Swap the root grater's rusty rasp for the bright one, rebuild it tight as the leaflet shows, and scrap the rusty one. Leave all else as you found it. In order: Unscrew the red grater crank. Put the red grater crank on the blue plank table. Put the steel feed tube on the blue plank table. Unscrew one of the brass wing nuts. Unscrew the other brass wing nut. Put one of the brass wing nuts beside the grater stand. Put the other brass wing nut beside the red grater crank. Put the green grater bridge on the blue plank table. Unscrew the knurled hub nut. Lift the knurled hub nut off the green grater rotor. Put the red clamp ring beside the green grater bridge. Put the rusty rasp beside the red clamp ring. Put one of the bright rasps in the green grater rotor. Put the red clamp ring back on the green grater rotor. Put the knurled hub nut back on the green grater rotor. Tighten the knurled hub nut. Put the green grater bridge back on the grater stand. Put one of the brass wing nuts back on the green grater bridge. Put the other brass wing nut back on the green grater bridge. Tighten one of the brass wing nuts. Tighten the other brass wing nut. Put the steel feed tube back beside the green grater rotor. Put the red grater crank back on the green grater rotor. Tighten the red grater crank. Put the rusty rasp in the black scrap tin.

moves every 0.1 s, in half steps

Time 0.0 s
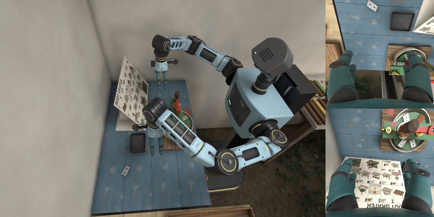C552 R497670437500600500510500401112t519434631i519566631m481566631r481434631e544648487 L491677345500600500490500599112t519566631i519434631m481434631r481566631e551651308

R503498500t500501500i500499500m500499500r500501500 L503498500t500499500i500501500m500501500r500499500
R503496500499500504500t500512500i500488500m500488500r500512500 L503496500499500504500t500495500i500505500m500505500r500495500
R503492500498500512500 L503492500498500512500r500495500
R506492499499500514500t500511499i500489499m500489499r500511499e511492514 L506492499499500514500t500495500i500505500m500505500r500495500e511494480
R506494499t500511499i500490499m500490499r500510499 Lt500495500i500505500m500505500r500495500
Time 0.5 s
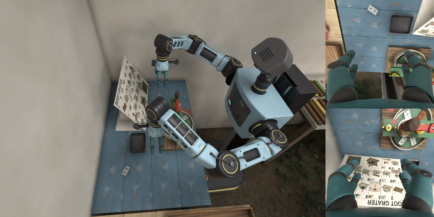C552 R497669437494600499510500401089t519448631i519553631m481553631r481447631e545647489 L491676346494600499490500599104t519560631i519440631m481440631r481560631e552651307

Rt500512500i500489500m500489500r500511500 Lt500495500i500505500m500505500r500495500
Rt500513500i500488500m500488500r500512500 Lt500495500i500504500m500504500r500496500
Rt500513500i500488500m500488500r500512500 Lt500496500i500504500m500504500r500496500
Rt500512500i500488500m500488500r500512500 Lt500496500i500504500m500504500r500496500
Rt500512500i500488500m500488500r500512500 Lt500496500i500504500m500504500r500496500
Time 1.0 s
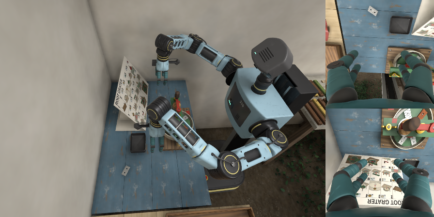C552 R497669437493600499511500401053t519467631i519536631m481536631r481464631e546647489 L491676345494600499490500599090t519553631i519446631m481446631r481554631e553651306

Rt500512500i500488500m500488500r500512500 Lt500496500i500504500m500504500r500496500
R506498499t500512500i500488500m500488500r500512500 L506498499t500496500i500504500m500504500r500496500
Rt500507500i500488500m500488500r500512500 L506498499t500495500i500504500m500504500r500496500
Rt500505500i500489500m500489500r500511500 Lt500495500i500504500m500504500r500496500
Rt500503500i500494500m500494500r500506500 Lt500495500i500504500m500504500r500496500
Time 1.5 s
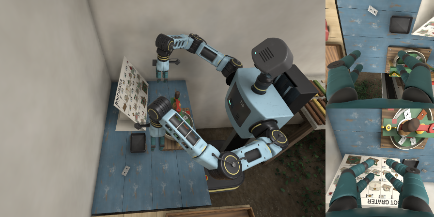C552 R497669437493600499510500401023t519481631i519520631m481520631r481480631e546647489 L491676345494600499490500599078t519546631i519452631m481452631r481548631e553651305

R503498500t500503500i500495499m500495499r500505499 Lt500495500i500504500m500504500r500496500
Rt500512496i500484494m500484494r500516494 Lt500495500i500504500m500504500r500496500
Rt500501500i500499500m500499500r500501500 Lt500495500i500505500m500505500r500495500
R503494500 L503494500t500495500
R503486500e498488499 L503486500t500495500i500505500m500505500r500495500e499488502
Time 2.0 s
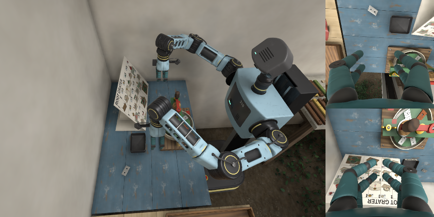C552 R497668437493600499511500401014t519485631i519515630m481515630r481485630e546647489 L491675345494600499490500599065t519538631i519457631m481457631r481543631e553651305

R503474500e498476499 L503474500t500495500i500505500m500505500r500495500e499476502
R503464500e498462499 L503464500t500495500i500505500m500505500r500495500e500464500
R503454500e498454499 L504454498t500495500i500505500m500505500r500495500e499456502
R503442500e498446496 L504444498t500495500i500505500m500505500r500495500e499446502
R503432500e497440495 L503434500t500495500i500505500m500505500r500495500e499440504
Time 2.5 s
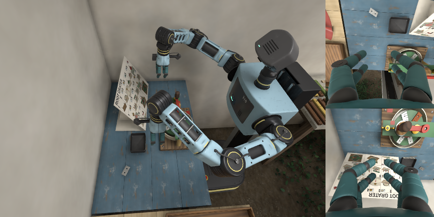C552 R497659437493600499511500401017t519484631i519517631m481517631r481483631e546639489 L491666345494600499490500599050t519530631i519464631m481464631r481536631e553643305

R504430498e498438493 L503430500t500495500i500505500m500505500r500495500e498436506
R504434498e498440496 L503432500t500495500i500505500m500505500r500495500e498438506
R503440500e498442496 L503440500t500495500i500505500m500505500r500495500e499442504
R503444500e500446497 L503444500t500495500i500505500m500505500r500495500e499446502
R503444500e500446497 L503446500t500495500i500505500m500505500r500495500e499446502
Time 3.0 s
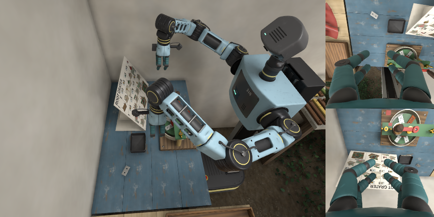C552 R497645437493600499510500401017t519484631i519517631m481517631r481483631e546626489 L491653345494600499490500599035t519523631i519471631m481471631r481529631e553629306

R503448500e498448499 L503446500t500495500i500506500m500506500r500495500e499448502
R503446500e498448499 L503446500t500494500i500506500m500506500r500494500e499448502
R503446500e498446499 L503446500t500494500i500506500m500506500r500494500e499446502
R503440500e498442496 L503440500t500494500i500506500m500506500r500494500e499442502
R503440500e498442496 L504440498t500494500i500506500m500506500r500494500e499442502
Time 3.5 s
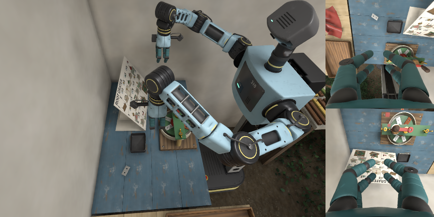C552 R497633437493600499510500401017t519484631i519517631m481517631r481483631e546614489 L491640345494600499490500599018t519514631i519479631m481479631r481521631e553617306

R503442500e498444496 L504442498t500495500i500506500m500506500r500494500e499444502
R503446500e498446499 L503446500i500506500m500506500r500494500e499446502
R501444498e498446499 L503444500i500506500m500506500r500494500e497446503
R503444500e500444497 L503444500i500506500m500506500r500494500e497444503
R503444500e498446496 L503444500t500499499i500502499m500502499r500498499e499446502
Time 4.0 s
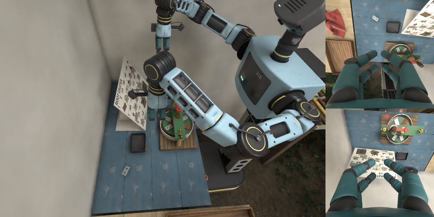C552 R497621437493600499511500401017t519484631i519517631m481517631r481483631e546601489 L491628345494600499490500599006t519510631i519488631m481488631r481512631e553605306

R504442498e500446497 L503444500t500494498i500508497m500508497r500492497e499444502
R504442498e498446496 L503442500t500499500i500502500m500502500r500498500e499444502
R504446498e498444499 L503446500t500501501e499446502
R503452500e500448500 L504452498t500503501r500501501e498450499
R503462500e499456502 L504462498e498458499
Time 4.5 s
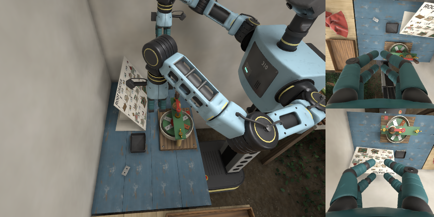C552 R497610437493600499510500401017t519484631i519517631m481517631r481483631e546589489 L491617345494600499490500599003t519509631i519490631m481490631r481510631e553593305

R503474500e500470500 L503474500e500470500
R503486500 L503486500
hold
hold
hold
hold
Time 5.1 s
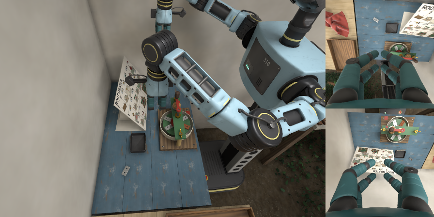C552 R497608437493600499511500401017t519484631i519517631m481517631r481483631e546586490 L491615345494600499490500599003t519510631i519490631m481490631r481510631e553589305

B498503497
B490511487
B480523472
B472534460
B468540454
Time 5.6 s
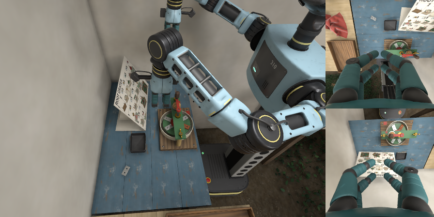C552 R510608439493600500502500400017t519484631i519517631m481517631r481483631e561585487 L496615349494600500498500600003t519510631i519490631m481490631r481510631e555589302

B468539456
B474531464
R489504504500500500500 L491504505500500500500 B484519478
hold
hold
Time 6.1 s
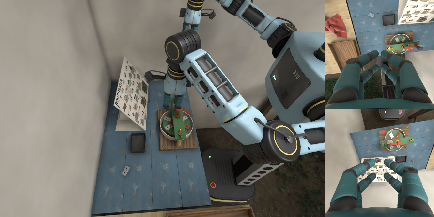C552 R525607437493600501493500400017t519484631i519517631m481517631r481483631e583586481 L504615348493600501507500600003t519510631i519490631m481490631r481510631e557589299

R496504512 L494500511
hold
hold
hold
hold
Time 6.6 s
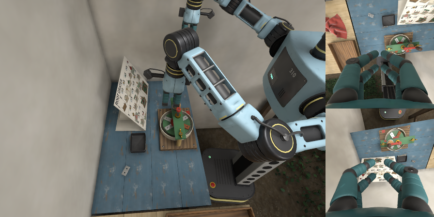C552 R526607437493600501493500400017t519484631i519517631m481517631r481483631e583585482 L504614348493600501507500600003t519510631i519490631m481490631r481510631e557589298

hold
hold
hold
hold
hold
